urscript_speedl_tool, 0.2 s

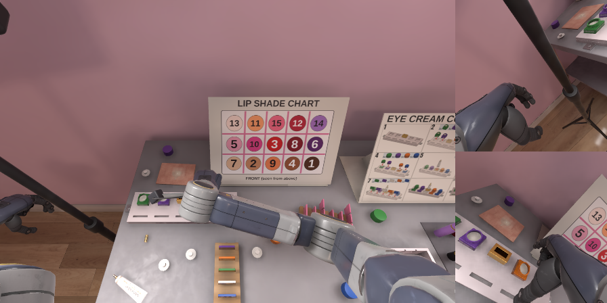R -72 600 288, 0 100 0, 0 0 100, 70, tips 15 -11 123, 15 105 124, 6 43 76, -10 40 66, -21 39 60. L -556 620 218, 0 100 0, -20 0 -98, 45, tips 15 -17 124, 24 -77 126, 6 -77 125, -10 -41 66, -21 -39 59. Base. Head 0 53. Camera 663, 0 80 61, 100 0 0

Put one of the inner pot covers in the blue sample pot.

speedl(in_tool([0.002, -0.005, -0.006, 0.00, 0.00, -0.02]), a=5) # right
rq_move(72) # right
set_thumb([0.000, 0.031, 0.002]) # right
set_index([0.002, -0.025, 0.005]) # right
set_middle([0.000, 0.000, 0.000]) # right
set_ring([0.000, 0.000, 0.000]) # right
set_little([0.000, 0.000, 0.000]) # right
speedl(in_tool([0.000, 0.000, 0.000, 0.00, 0.00, 0.00]), a=5) # left
rq_move(134) # left
set_thumb([0.000, 0.000, 0.000]) # left
set_index([0.000, 0.000, 0.000]) # left
set_middle([0.000, 0.000, 0.000]) # left
set_ring([0.000, 0.000, 0.000]) # left
set_little([0.000, 0.000, 0.000]) # left
set_base([0.000, 0.000, 0.00])
set_head([0.00, 0.00])
